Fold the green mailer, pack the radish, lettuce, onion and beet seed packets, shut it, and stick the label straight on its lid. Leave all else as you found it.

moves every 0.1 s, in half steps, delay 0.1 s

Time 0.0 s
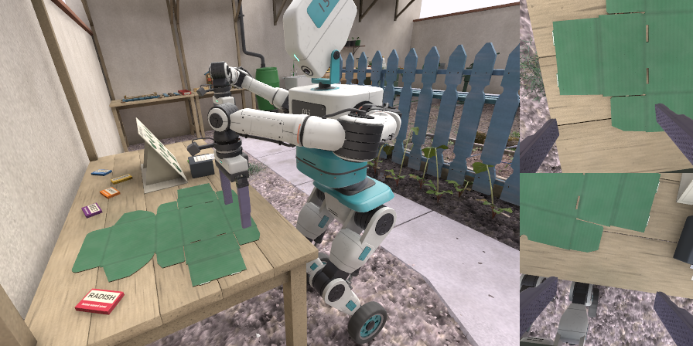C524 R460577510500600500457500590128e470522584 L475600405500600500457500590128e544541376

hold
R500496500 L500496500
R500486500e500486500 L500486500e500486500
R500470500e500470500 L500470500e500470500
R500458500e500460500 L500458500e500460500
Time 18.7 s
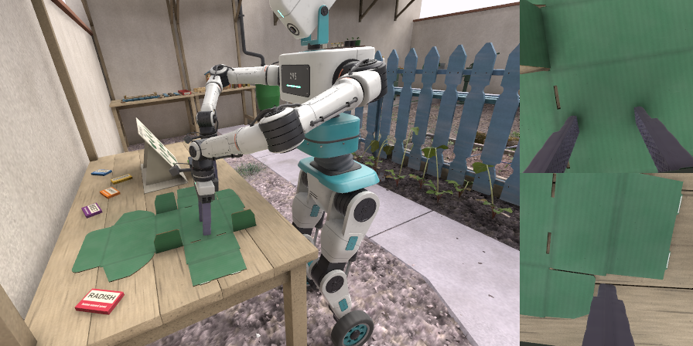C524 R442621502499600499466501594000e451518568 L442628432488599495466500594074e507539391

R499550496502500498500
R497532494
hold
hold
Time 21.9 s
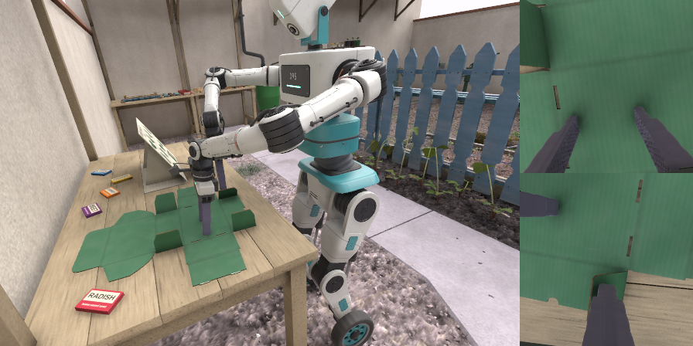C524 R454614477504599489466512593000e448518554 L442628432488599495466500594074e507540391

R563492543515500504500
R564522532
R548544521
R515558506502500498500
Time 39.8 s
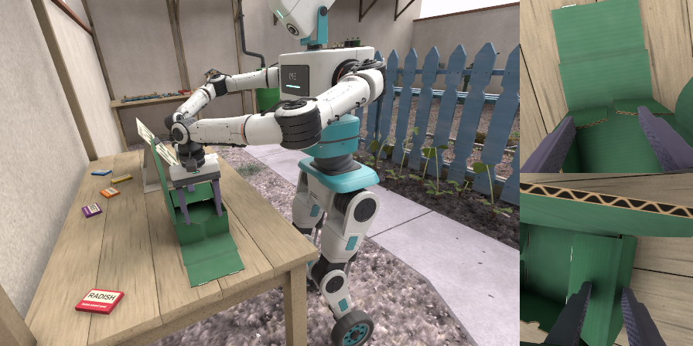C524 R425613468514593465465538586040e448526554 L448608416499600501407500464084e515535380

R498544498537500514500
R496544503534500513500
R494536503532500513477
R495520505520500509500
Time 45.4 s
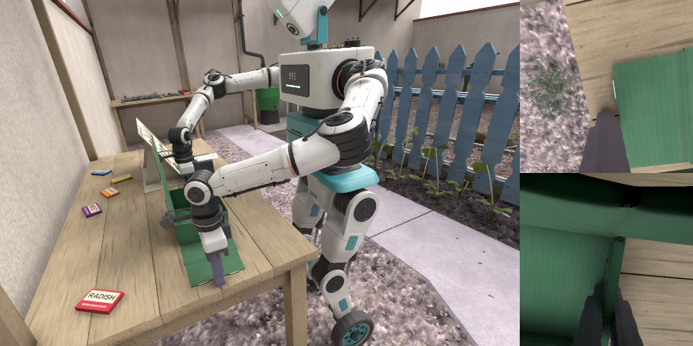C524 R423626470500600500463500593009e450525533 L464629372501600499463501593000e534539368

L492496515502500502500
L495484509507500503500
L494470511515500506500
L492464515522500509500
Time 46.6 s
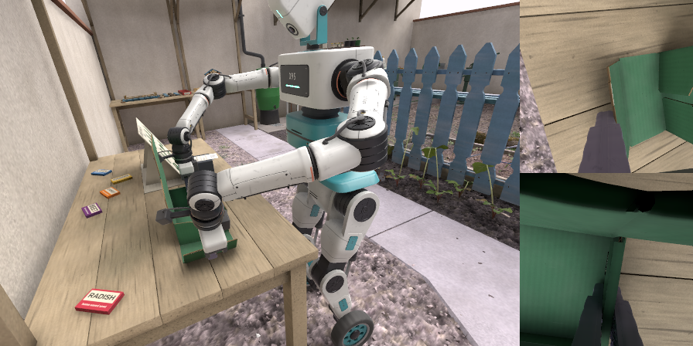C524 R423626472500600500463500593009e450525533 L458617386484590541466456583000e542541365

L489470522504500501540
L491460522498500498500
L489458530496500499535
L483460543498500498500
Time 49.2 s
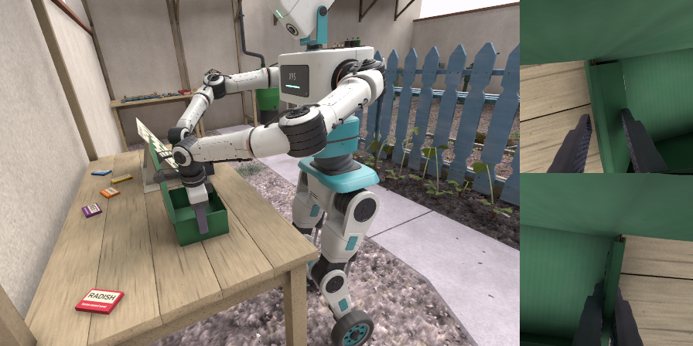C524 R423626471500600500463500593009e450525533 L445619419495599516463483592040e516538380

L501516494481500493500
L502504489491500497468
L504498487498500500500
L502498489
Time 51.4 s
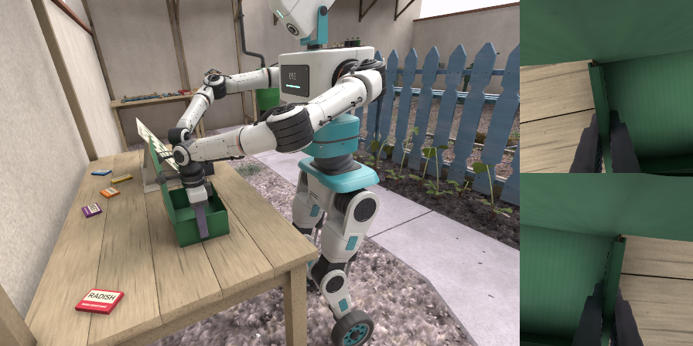C524 R423626470500600500463500593009e450526532 L445624416499600500463500593010e511537385

hold
hold
hold
R498502500500500500500 L498502500500500500500
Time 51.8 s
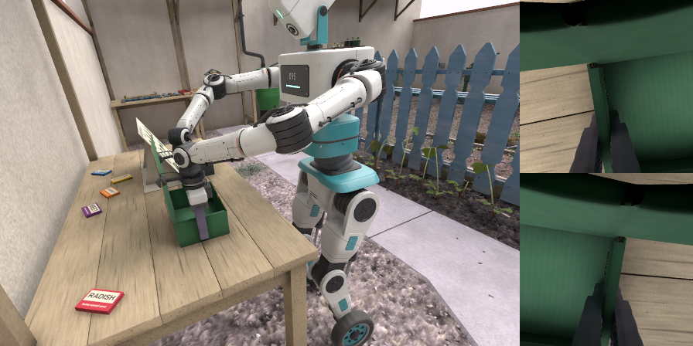C524 R423626470500600500463500593009e450526533 L445625416500600500463500593010e511538385

hold
hold
R500502500 L500502500
R500500500 L500500500
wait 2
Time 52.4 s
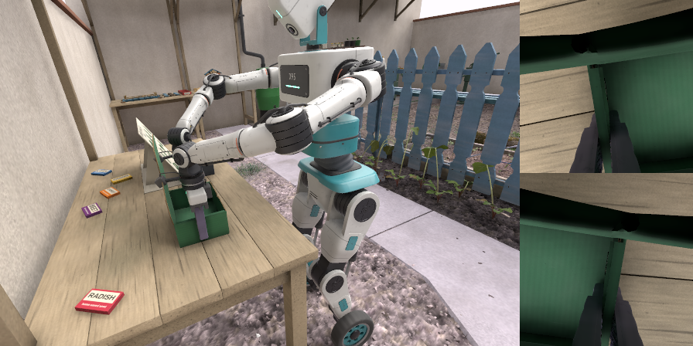C524 R423626470500600500463500593009e450526533 L445625416500600500463500593009e511538385

hold
R500500500500500500521 L500500500500500500521
hold
hold
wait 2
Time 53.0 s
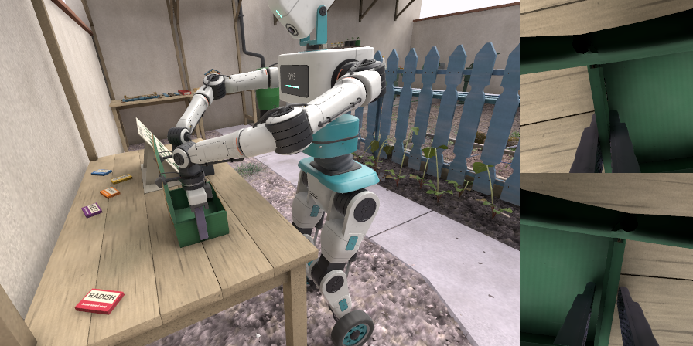C524 R423626470500600500463500593030e450526533 L445625416499600500463500593010e511538385

hold
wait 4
R502498500
R502496502
hold
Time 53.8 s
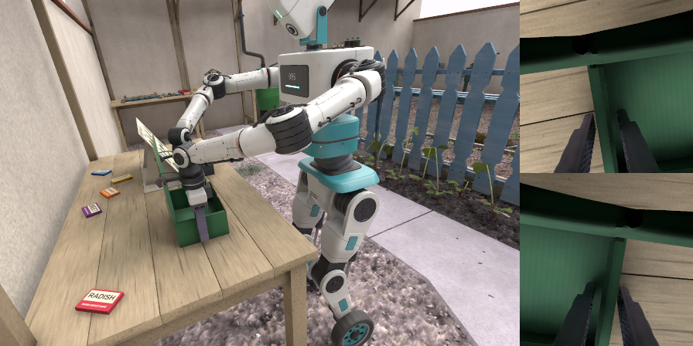C524 R423626470500600500463500593030e450525533 L445625416500600500463500593030e511538385

hold
R502494500 L500494500
R502460502 L502462500500500498500
R502422502 L506426497500500498503
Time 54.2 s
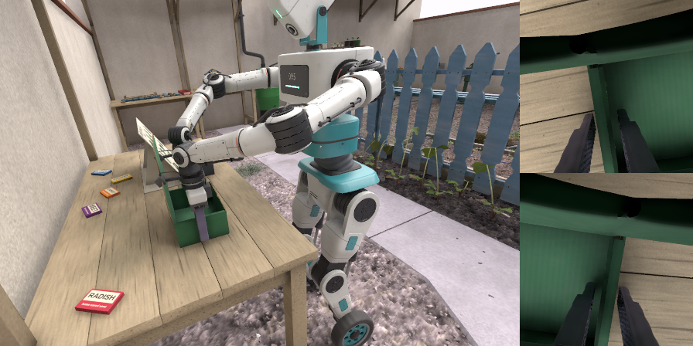C524 R424624471500600500463500593030e449525533 L445624416500600500463500593030e511538385

R502402502 L511406492
R502398500500500498508 L521408480500500500517
R500398500500504498500 L542432459
R500398500500508500516 L563456437502500498514
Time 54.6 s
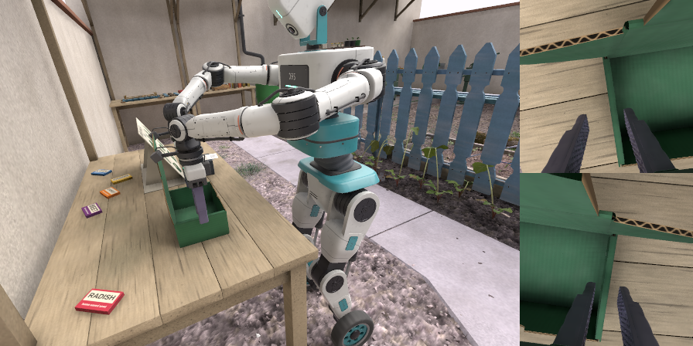C524 R424603471500600499463501593031e449514538 L449604413499600500463500593047e514529380

R498398502499512504500e508444513 L572468428
R495400505499518506507e512442512 L574468428500502498514
R484410515502536512500e516440512 L574468430
R474422524503556520506e518442509 L566470433
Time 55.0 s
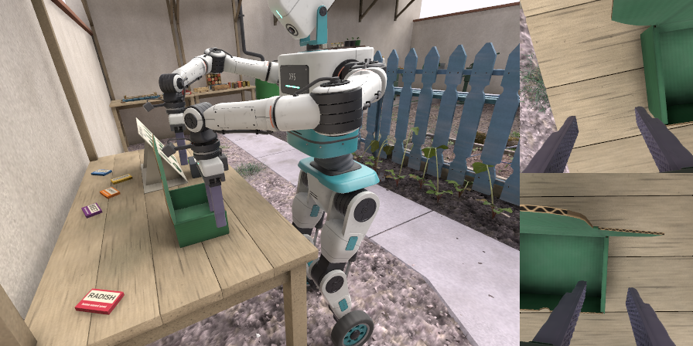C524 R422578472494600499480499598053e452498542 L467596395500600500464500593076e535524365

R468442529504566524500e519450505 L540482459
R467458532504568524504e517460495 L514496488
R467472534506568523500e516468487
R465478536506568525503e515472479 L498502500500500498500
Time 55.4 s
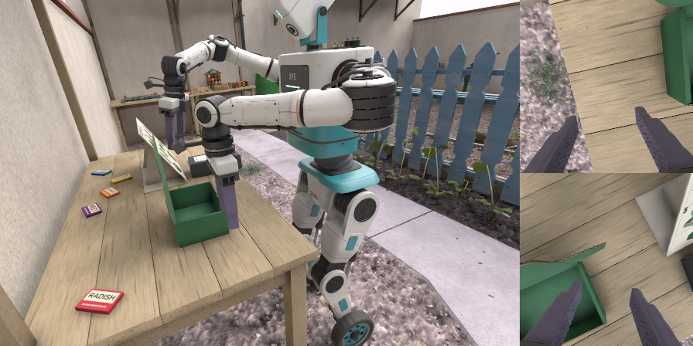C524 R416568478479598508525498597063e455490543 L472593390500600500464500593076e542523362

R467482536506568527500
R469484535506568525503 L500500500
R469486535504568526500 L500500500
R471486537504568526504
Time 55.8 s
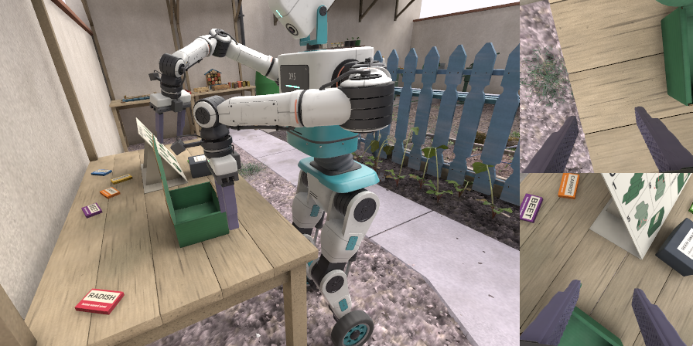C524 R409564486470592526570503571069e458486537 L472593390501600500464500593076e541523362

R474486539506568525500
R473488537506568525503
R473488537506568527500
R477488534506564525500
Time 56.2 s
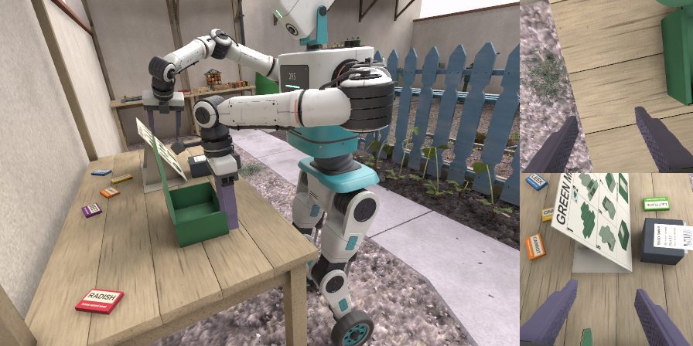C524 R403561495471584546595518527076e459487528 L472593390501600500464500593076e541523362

R487492520504538515500
R497498507501512506500
hold
hold
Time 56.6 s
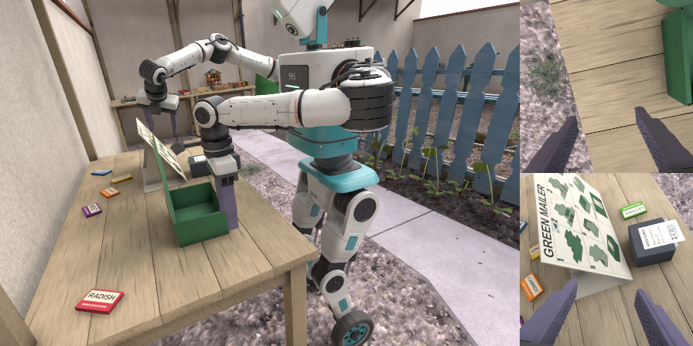C524 R400560498476581554596527504076e459491523 L472593390501600500464500593076e541523362

B501500500
B510500498
B524500494
B538500491
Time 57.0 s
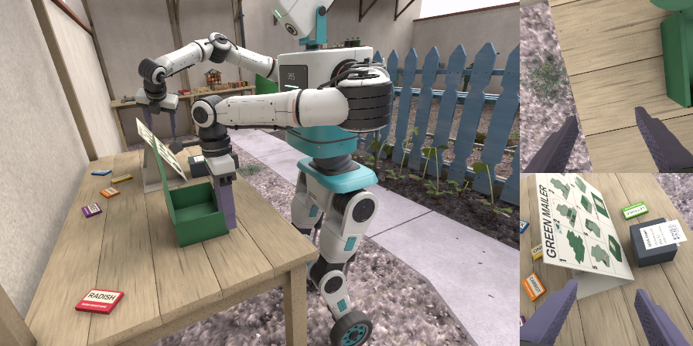C524 R397559498475581554596527503076e455491522 L467593389501600500465500594076e536523361

B545500490
R498502498 B542499491
B530499493
B513500497
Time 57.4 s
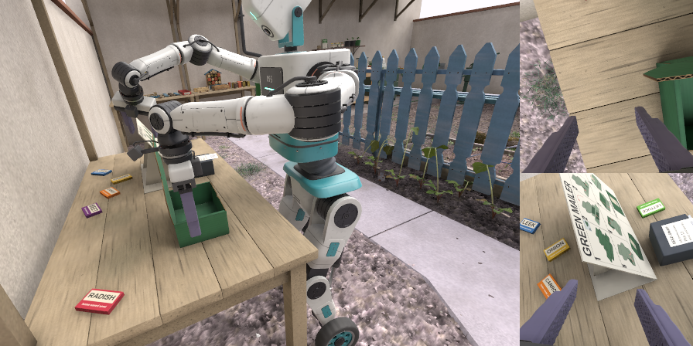C524 R380560496477581555596527501076e442491519 L448594385502600500467500594076e519523356

hold
hold
hold
hold
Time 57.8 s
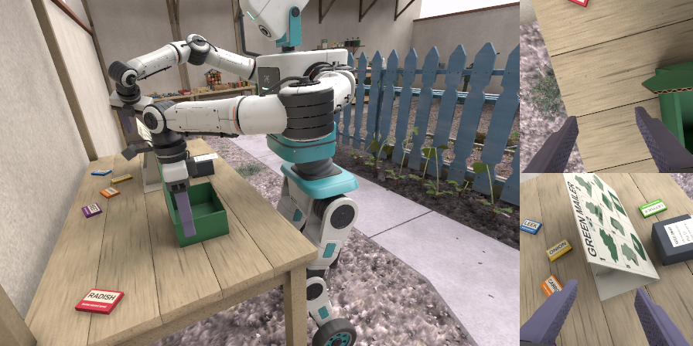C524 R380560496477581555596527501076e439491518 L447593385501600500467500594076e515523355

hold
hold
R508476535490512500500 L536500472505488491500
R513454571477522498500 L568500445509474482500
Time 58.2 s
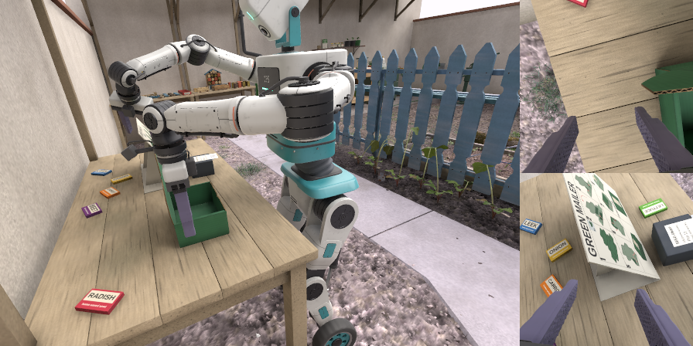C524 R380558499479582553596527497076e439489522 L450594383504600501464500593076e518523355

R518454586473526498500 L563502437513458482500
R518474590474528500500 L536508446516444485500
R516506591474528502500e507496631 L496516460517434489500
R516530589474526504500e509518632 L462518476515430494500
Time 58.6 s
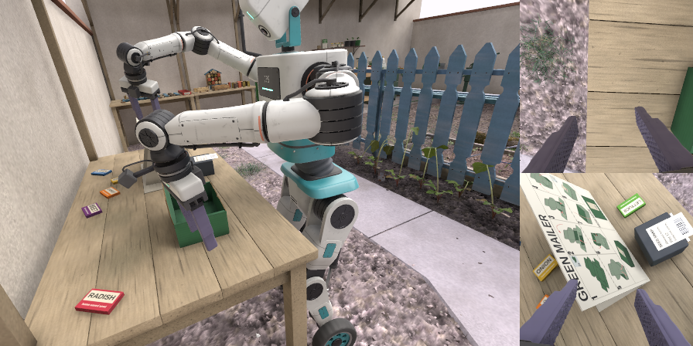C524 R383552516487591540594524475076e440482542 L459595372511598515435496576076e525524352

R515550585477524506500e510540628 L439518487514428500500
R514560579479524507500e517548619 L428518491512428502500
R516564576481522507500e523558610 L420520494512428502500
R516566576481520507500e532560602 L418522495513428504500
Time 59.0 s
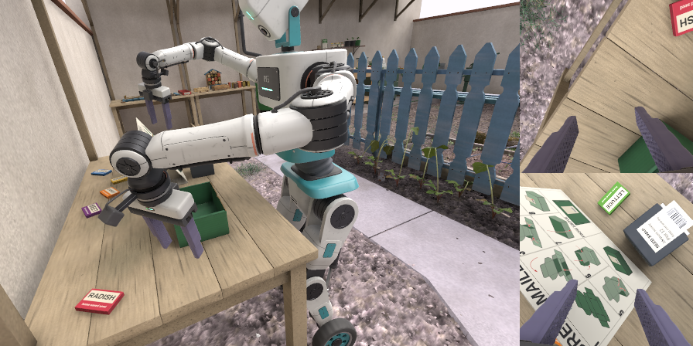C524 R387563534488596526586523454076e443489571 L445599369500596529405491529076e520527354

R514566575481520507500e540566597 L416520493513428504500
R514566575481522507500e547568590 L416518493513426504500
R512566577481522509500 L416520491511426504500
R514564577481520509500 L418522491511426504500
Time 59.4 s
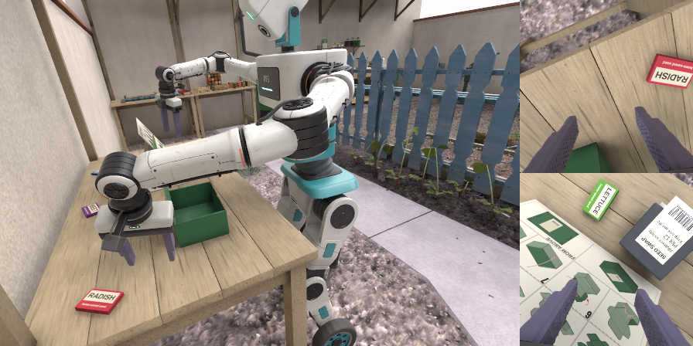C524 R390578551485598513576520438076e451504593 L427603367480592534404490473076e514530357

R514564575479520507500 L417520489511428504500
R514566575479520507500 L417520489511428504500
R514566575481522507500 L417520487513426504500
R514562575481522509500 L419520487513426504500
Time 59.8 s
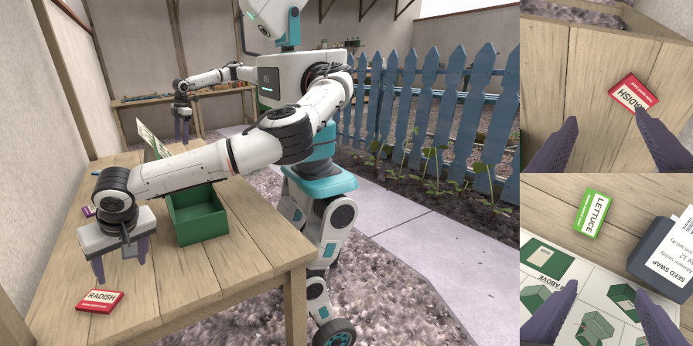C524 R393594570480598499562512422076e470519610 L406608365460588524440494421076e506535361

R512562577481520509500 L419520487511426504500
R512564577481520509500 L425518486509432505500
R512564575481520509500 L454510491505458503500
R511558571483520507500
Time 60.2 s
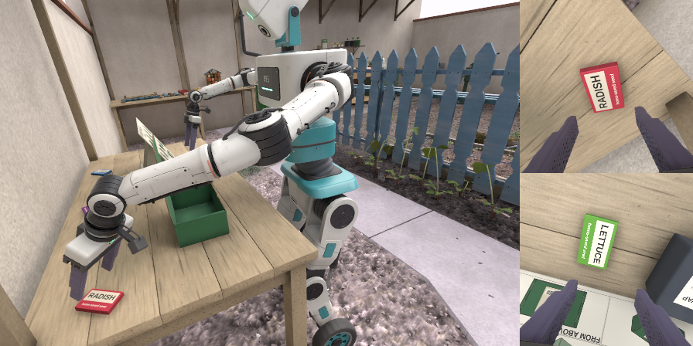C524 R396606585473596489550504413076e482525615 L392612362450586510480500402076e499536367

R507534545489512506500 L498498498
R502510514496504503500
hold
R500500498
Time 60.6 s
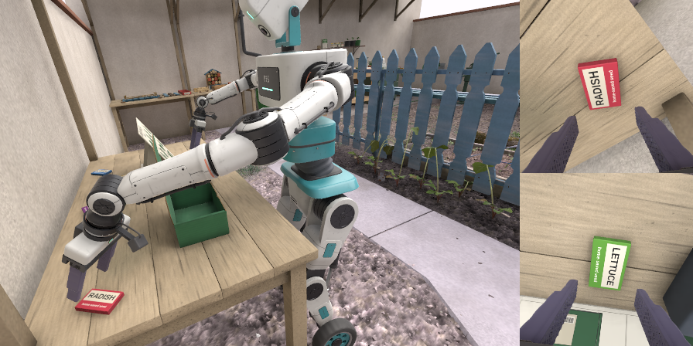C524 R397613593469594485543500410076e488528617 L391612362450586509482500402076e497536368

R502506500500500500496 L500506500500500500496
R504532499 L498534502
R504560499e475486496 L497562505
R502566500e467484493 L497566505
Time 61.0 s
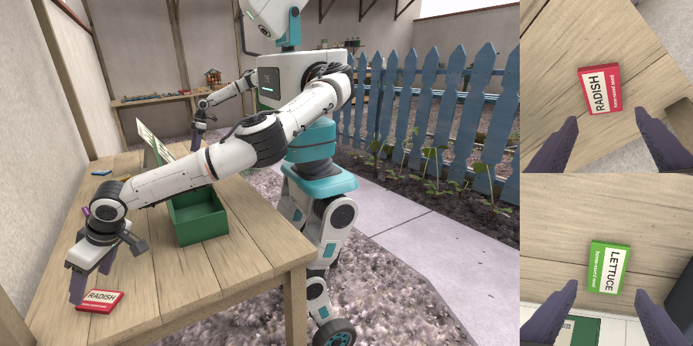C524 R398620593469594485543500410072e486526616 L391619362450586509482500402072e496540370

R500554500 L498554500
R500530502500498500497 L500530500
hold
hold
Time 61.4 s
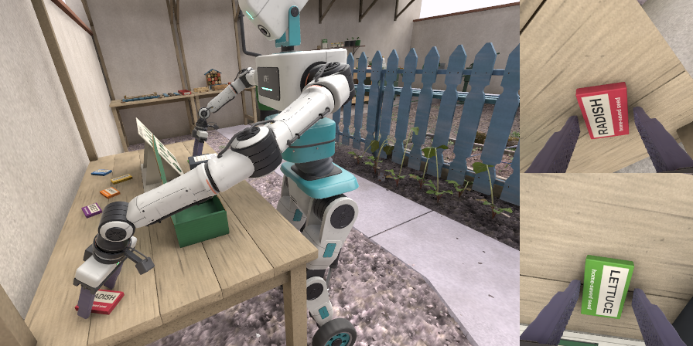C524 R398627593470594485544499410069e481525615 L391627363449586509482500402072e494544373

R500498500500500500496 L500500498500500500496
hold
R500500500500500500496
hold
